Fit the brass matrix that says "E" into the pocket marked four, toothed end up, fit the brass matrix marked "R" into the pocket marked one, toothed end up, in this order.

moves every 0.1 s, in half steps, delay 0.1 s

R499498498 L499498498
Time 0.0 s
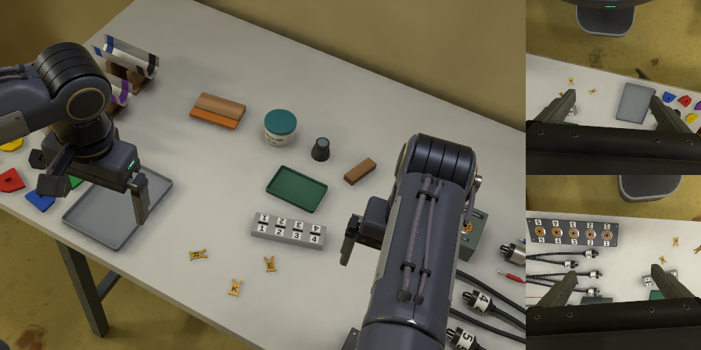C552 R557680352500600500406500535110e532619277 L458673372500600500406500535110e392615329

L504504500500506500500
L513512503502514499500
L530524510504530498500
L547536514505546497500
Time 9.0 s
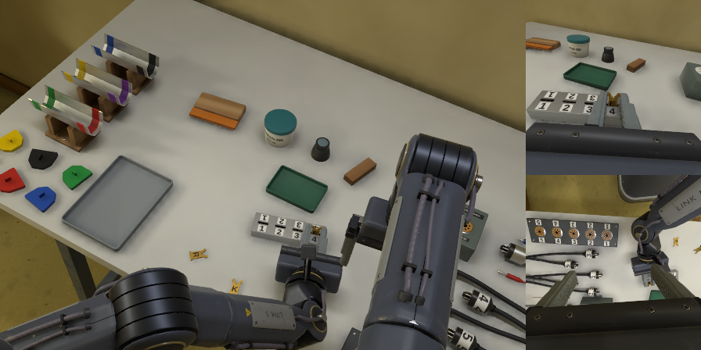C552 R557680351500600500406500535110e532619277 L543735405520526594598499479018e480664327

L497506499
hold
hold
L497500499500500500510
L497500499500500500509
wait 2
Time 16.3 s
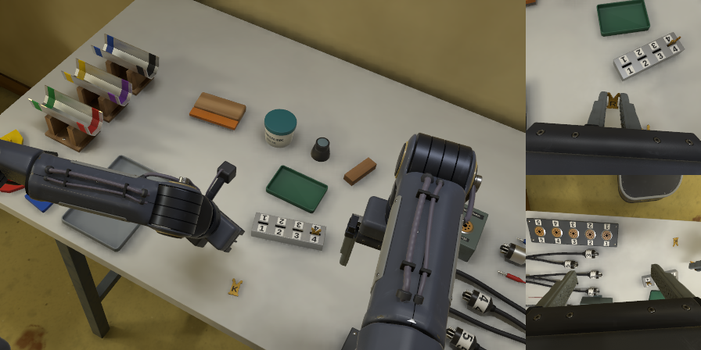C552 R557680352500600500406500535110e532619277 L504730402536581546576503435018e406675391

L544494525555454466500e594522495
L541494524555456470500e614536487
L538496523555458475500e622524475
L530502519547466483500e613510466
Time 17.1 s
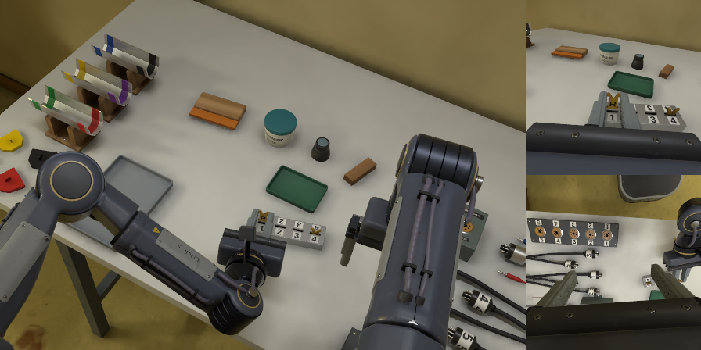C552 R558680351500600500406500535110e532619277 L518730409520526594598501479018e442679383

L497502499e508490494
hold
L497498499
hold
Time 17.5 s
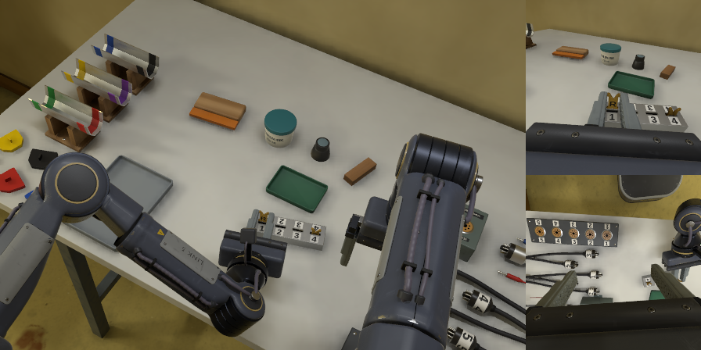C552 R558680351500600500406500535110e532619277 L518731409519526595598501479018e444678382

hold
L497500499e504494496
L497504499e511488490
L500506500501500502500e513488489
L498508501e510494493
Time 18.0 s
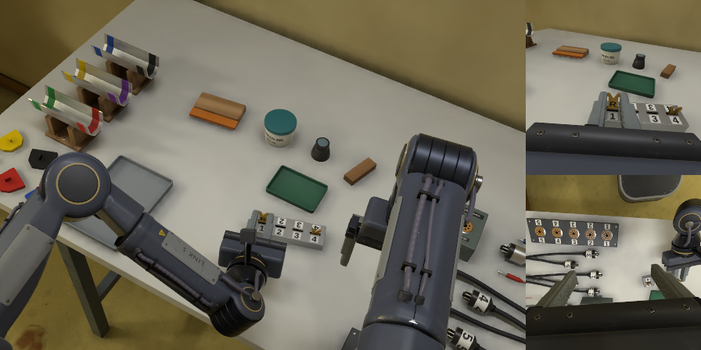C552 R557680351500600500406500535110e532619277 L518732410519526595598502480018e445676381

L497508499e508494494
L497506499498500501500e508494494
L499504498e509490491
Le509488491
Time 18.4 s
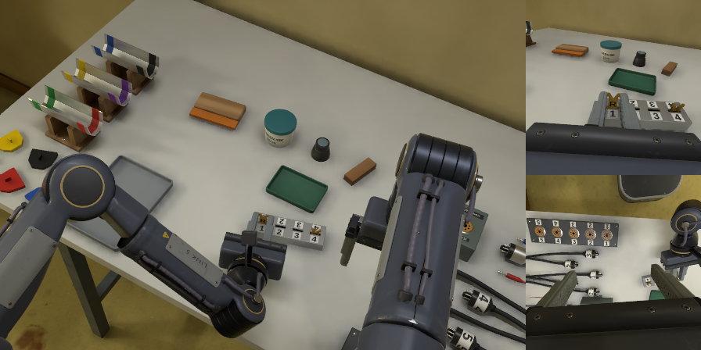C552 R557680351500600500406500535110e532619277 L518734410519526595598503480018e447675380

L497502499
hold
hold
hold
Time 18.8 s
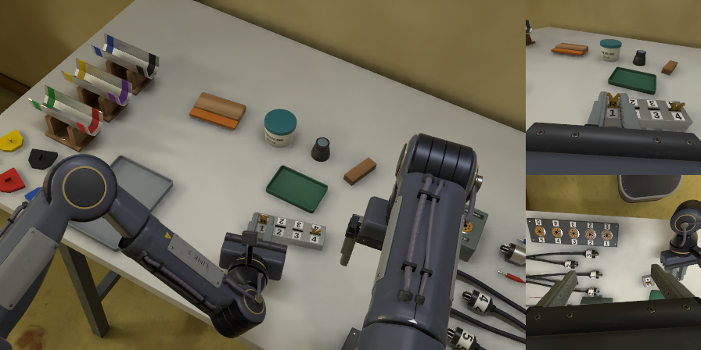C552 R557680351500600500406500535110e532619277 L518734410519527594598503479018e448673378

L497502499
L497506499
L497508499
L497508499
L497506499
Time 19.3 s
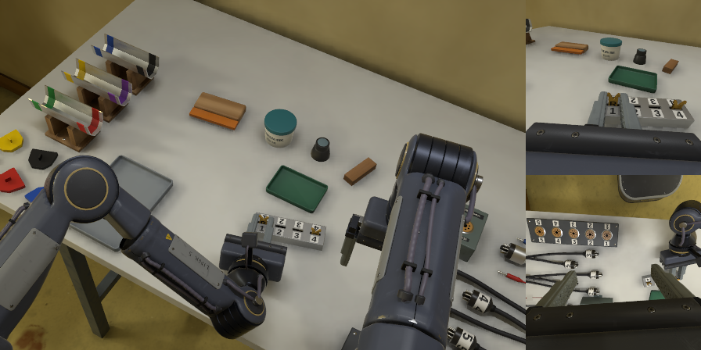C552 R557680351500600500406500535110e532619277 L518735410519527594598503480018e448674378

hold
L497500499
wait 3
L497498499500500500510
L497498499500500500509
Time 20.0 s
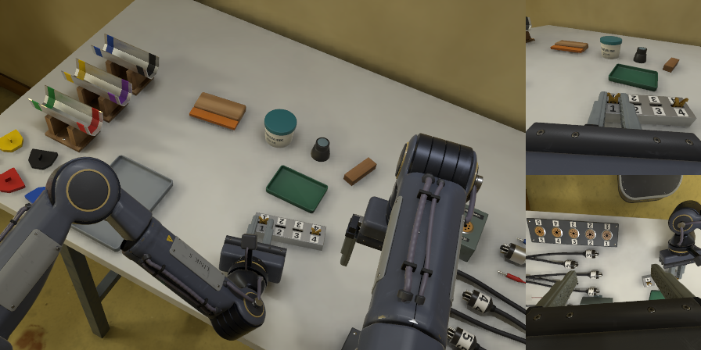C552 R557680351500600500406500535110e532619277 L518737410519527594598503480018e449675378

hold
hold
L496496497
L496494493
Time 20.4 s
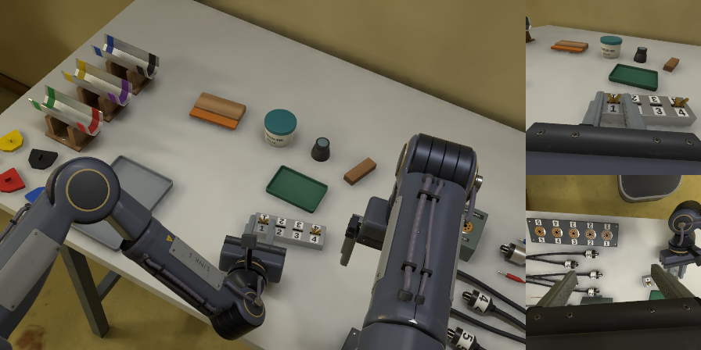C552 R557680351500600500406500535110e532619277 L518737410519527594598503480027e448674378

L495488485502500499506
L492476475
L487462466500500500523
L484448459e491464491
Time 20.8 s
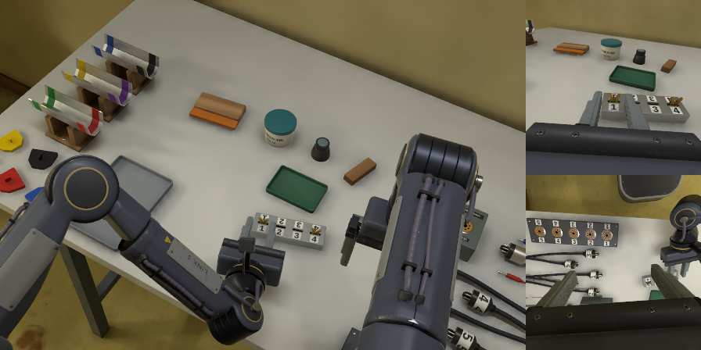C552 R558680351500600500406500535110e532619277 L517733406519526595598503480040e449673378

L483444457500500500518e489466492
L482446460e495452480
L484454468500498500506e498446474
L488466477
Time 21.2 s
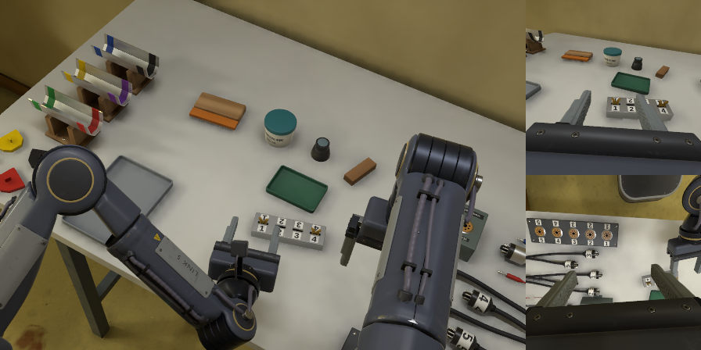C552 R557680352500600500406500535110e532619277 L514722398519526595598503479070e447664375

L492482488
hold
hold
hold
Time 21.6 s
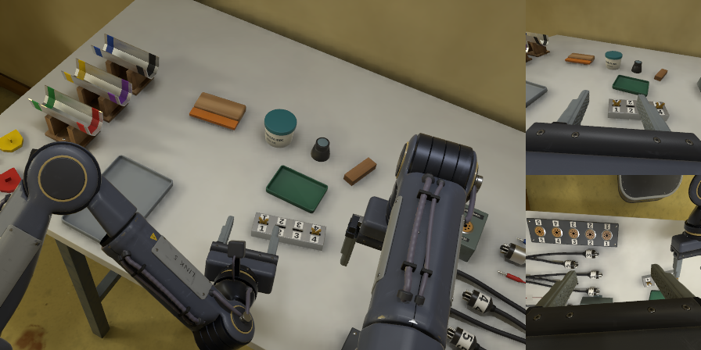C552 R557680352500600500406500535110e532619277 L513719396519527595598503480070e446659373

hold
hold
hold
hold
